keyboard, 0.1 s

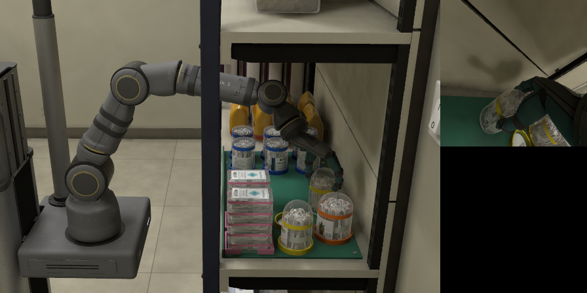R 225 566 1102, 15 98 -15, 68 -21 -70, 56, tips 13 6 105, 18 74 106, 3 75 106. Base. Camera 631, 0 40 92, 100 0 0

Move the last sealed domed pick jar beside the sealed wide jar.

> r1 x16
